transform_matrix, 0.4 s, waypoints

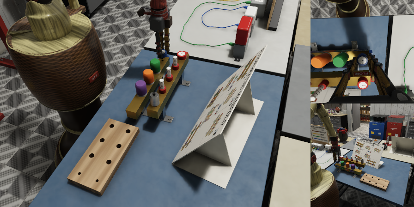R 438 206 123, 0 1 -100, -18 98 1, 38. Base. Camera 1002 -612 859, -42 54 -73, 84 54 -8
matrix: -0.984 -0.178 -0.004 0.438 -0.178 0.984 0.006 0.206 0.003 0.006 -1.000 0.123; gripper: 0.038
base: 0.000 0.000 0.000

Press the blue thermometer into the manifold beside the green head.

matrix: -0.984 -0.178 -0.004 0.438 -0.178 0.984 0.006 0.204 0.003 0.007 -1.000 0.124; gripper: 0.001
